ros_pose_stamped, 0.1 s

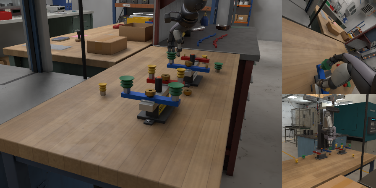R 417 -443 1013, 1 -1 -100, 50 -87 1, 52, tips 13 7 104, 20 71 105, 6 72 104, -8 34 55. Base. Camera 288 456 1204, 25 -90 -37, -96 -27 2
pose: {position: {x: 0.4168, y: -0.4430, z: 1.0127}, orientation: {x: 0.966, y: 0.259, z: 0.002, w: 0.006}}
gripper: {position: 0.0518}
thumb: {thumb_x: 0.0130, thumb_y: 0.0071, thumb_z: 0.1042}
index: {index_x: 0.0201, index_y: 0.0715, index_z: 0.1049}
middle: {middle_x: 0.0056, middle_y: 0.0715, middle_z: 0.1043}
ring: {ring_x: -0.0084, ring_y: 0.0339, ring_z: 0.0551}
base: {forward: 0.0000, left: 0.0000, turn_left: 0.000}

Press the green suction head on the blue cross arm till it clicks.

pose: {position: {x: 0.4159, y: -0.4419, z: 0.9966}, orientation: {x: 0.966, y: 0.259, z: -0.001, w: 0.001}}
gripper: {position: 0.0516}
thumb: {thumb_x: 0.0130, thumb_y: 0.0069, thumb_z: 0.1042}
index: {index_x: 0.0201, index_y: 0.0717, index_z: 0.1051}
middle: {middle_x: 0.0056, middle_y: 0.0709, middle_z: 0.1048}
ring: {ring_x: -0.0084, ring_y: 0.0339, ring_z: 0.0547}
